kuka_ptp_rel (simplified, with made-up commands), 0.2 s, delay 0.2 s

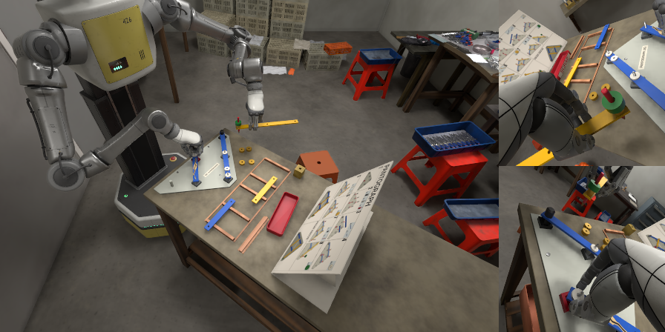R joints 22 31 -63 131 13 -78 36, 425 -14 46, 0 0 -100, 71 70 0, 7, tips 16 33 134, 17 66 135, 7 47 73, -11 45 64. L joints 26 59 -41 126 52 -59 15, 549 224 108, 0 0 -100, -70 71 0, 16, tips 16 -32 134, 25 -65 135, 7 -65 135, -11 -47 61. Torso joints 723. Base. Camera 1032 -496 822, -37 55 -75, 81 58 3

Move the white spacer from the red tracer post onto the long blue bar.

R: PTP_REL {A1 0.65, A2 0.00, A3 0.45, A4 1.09, A5 0.77, A6 -1.36, A7 0.29}
R: GRIP(0.0)
L: GRIP(1.7)
